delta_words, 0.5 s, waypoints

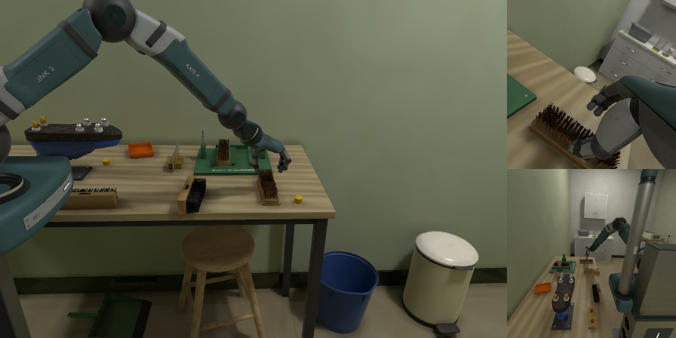R 55 438 1006, -2 96 30, 98 -4 19, 55, tips 15 12 125, 21 82 126, 4 82 125. Base. Camera 522, 1 40 91, 100 -2 0

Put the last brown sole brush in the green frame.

R left 1 down 43 ccw 1 open 1t500500500i500500500m500500500
